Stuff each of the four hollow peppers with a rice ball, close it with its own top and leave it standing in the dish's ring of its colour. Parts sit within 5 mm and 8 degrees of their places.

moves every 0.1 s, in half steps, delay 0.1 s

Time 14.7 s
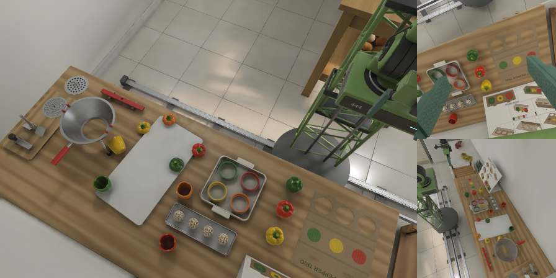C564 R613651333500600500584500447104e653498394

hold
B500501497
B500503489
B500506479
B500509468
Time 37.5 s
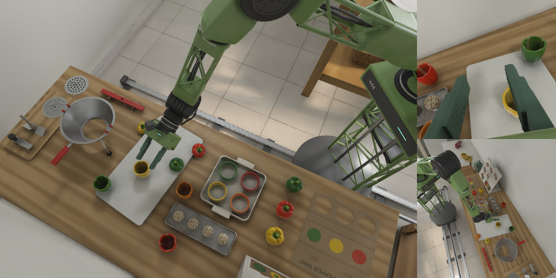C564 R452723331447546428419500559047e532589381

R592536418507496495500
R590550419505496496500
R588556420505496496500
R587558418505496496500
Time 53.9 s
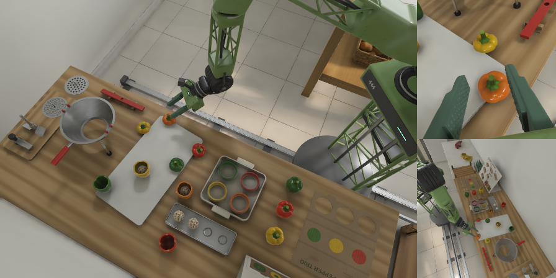C564 R462745400421556474469500595048e529595414

hold
hold
R485512495499500498485
R471524489
R469534490502500499500
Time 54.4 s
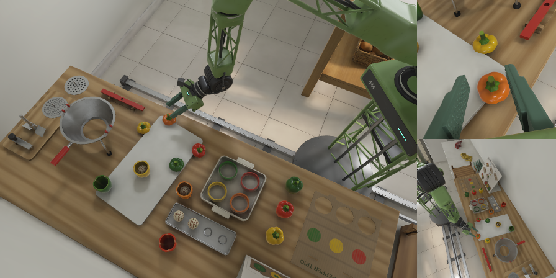C564 R460746399422557474469501595039e528597413

R481536494
R491532499
R497526499
R498512501
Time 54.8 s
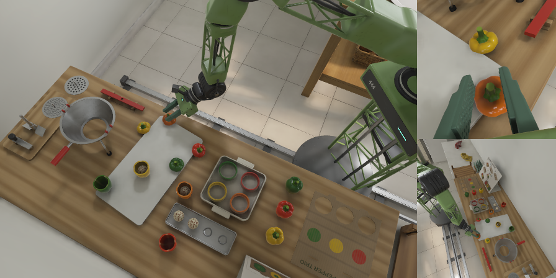C564 R456754398422557475469500595033e524604412

R500502500
hold
R500500500500500500479
hold
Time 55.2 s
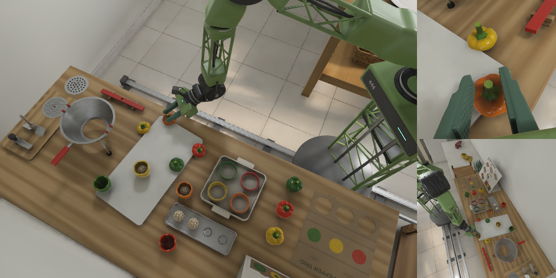C564 R456755398422557475469500595032e524605412

hold
hold
hold
hold
R500492500
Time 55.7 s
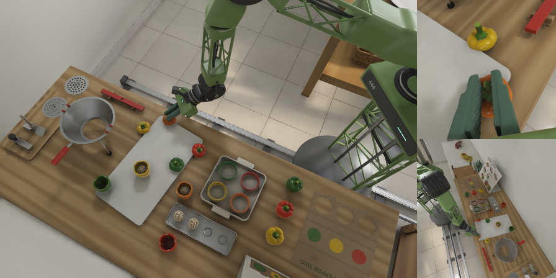C564 R456755398422557475469500595014e524605412

R501482497
R502468495
R502458487500498500500
R508448463500494500500
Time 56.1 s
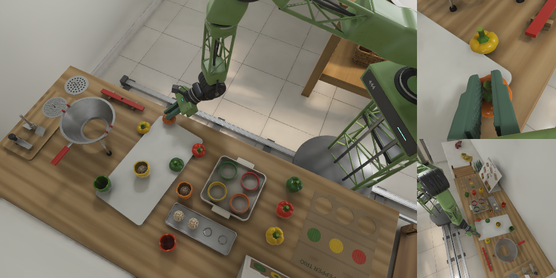C564 R456750397422557475469500595014e527599411

R518444436500488500500
R525452408500482500500
R527466391500478500500
R529480379500478500500
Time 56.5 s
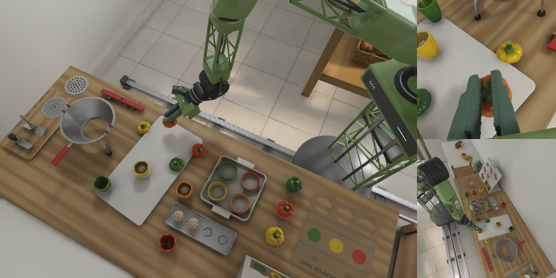C564 R460739381425557467459500591014e531589400

R531486379500476500500
R531492379499476498500
R532498380499476498500
R531504385498476501500
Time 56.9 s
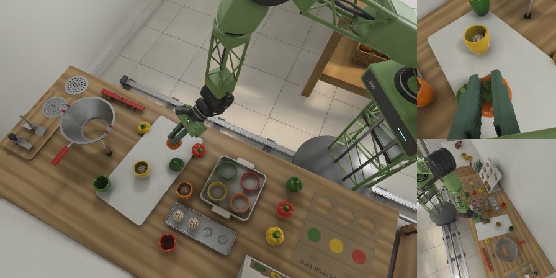C564 R467736355432558454444500583014e533587383

R528508394498480501500
R520508420500484500500
R513504448500490500500
R507502478500494500500
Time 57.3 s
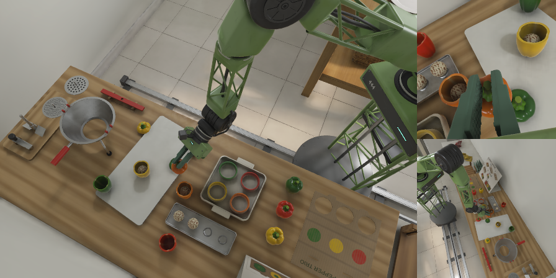C564 R472738334439557445433500574014e533588372

hold
hold
hold
hold
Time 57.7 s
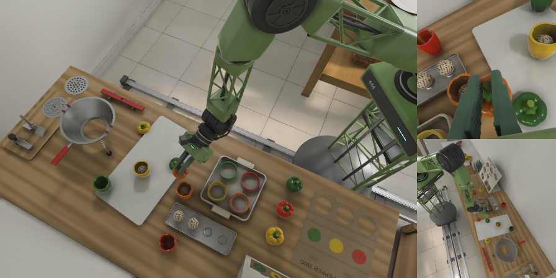C564 R473738333440557444432500573014e533588372

R502490487
R506482470
R512478451
R515484441
R513504448
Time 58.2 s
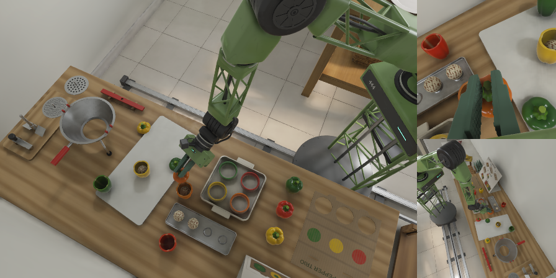C564 R474734325440557444432500573014e537585364

R509526465
R502538482
R502536493
R502528499
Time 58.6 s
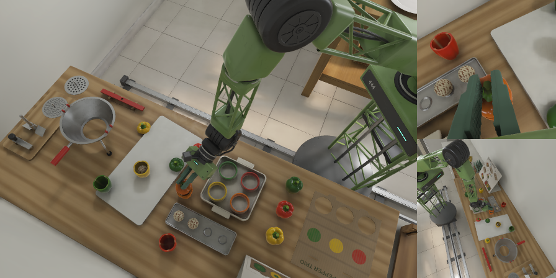C564 R476740318440558444432500573014e535591359

R500522500
R498518501
R500512500
hold
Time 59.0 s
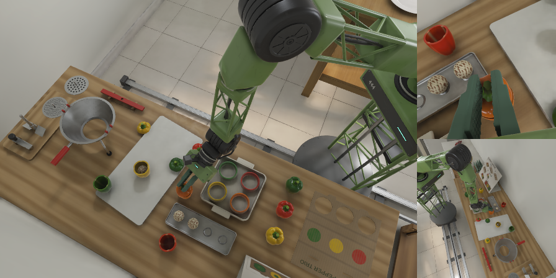C564 R476745318440557444432500573014e533594358

R500502500500500500540
R500500500500500500540
R500500500500500500540
R500500500500500500540
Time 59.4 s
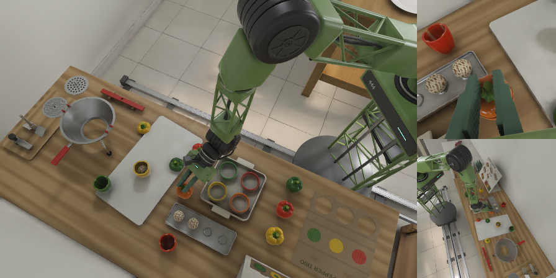C564 R476745318440557444432500573028e533595358

R500500500500500500538
hold
hold
hold
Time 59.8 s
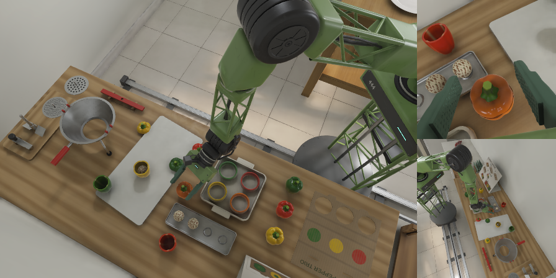C564 R476745318440557444432500573073e533595358

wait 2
R503516503
R506534506
R506540506501500497500
R505534502
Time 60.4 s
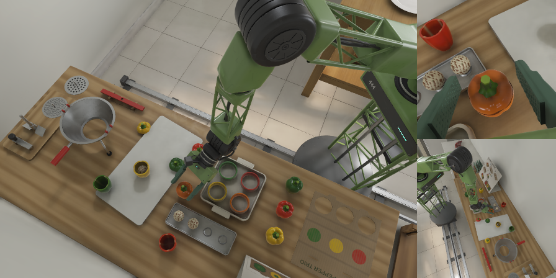C564 R477750319440558444432500573073e531599358

R503528503
R501524502
R501512502
hold
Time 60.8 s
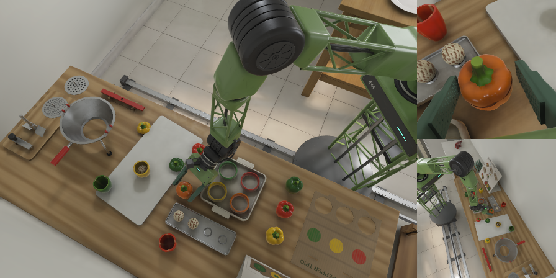C564 R477755319441558445432500573073e529604358

hold
R500500500500500500482
hold
hold
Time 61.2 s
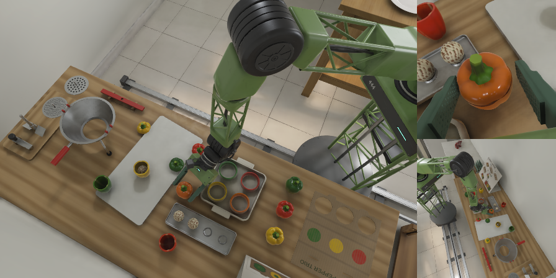C564 R477755319441558445432500573066e529604358

hold
hold
hold
hold
R500500500500500500497
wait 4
R500490500
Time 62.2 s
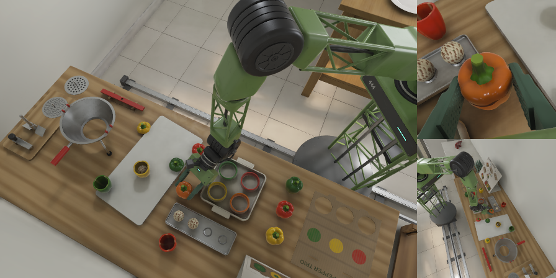C564 R477755319441558445432500573057e529604358

R502480499
R504464499
R511454496500498500500
R536448487500490500500
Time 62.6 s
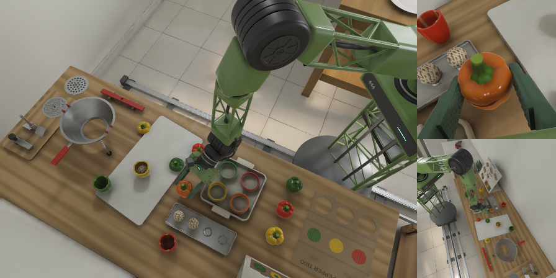C564 R479749319441558444432500573057e532597358

R563448480500484500500
R594464471500478500500
R614482462500470500500
R619500459500468500500
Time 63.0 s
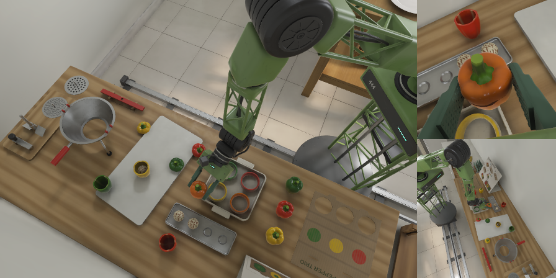C564 R497741313451559436421500561057e537588356

R612508464500472500500
R586512473499478498500
R557512480497484499500
R526508491
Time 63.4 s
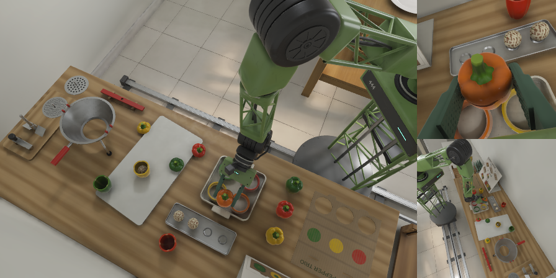C564 R516742307462558428412500547057e538590351

R508504497
hold
R501500502
hold
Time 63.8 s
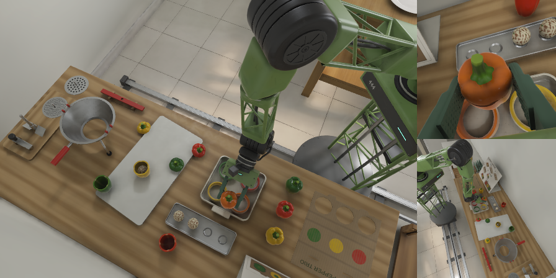C564 R517743306463558428411500546057e537591351

hold
R513490502
R529482504
R543482508
R547494507500498500500
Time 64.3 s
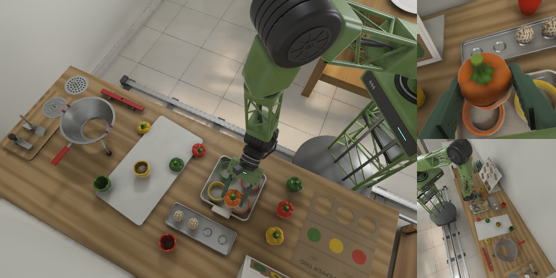C564 R523740307462558428411500546057e539588350

R536520504
R520542503
R509550501
R504542501
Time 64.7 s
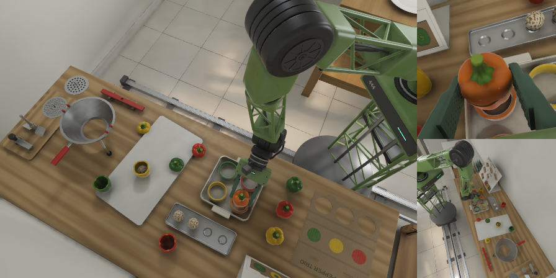C564 R528747308463558427411500546057e535596348

R502532499
R500524500
R500518500
R501512502
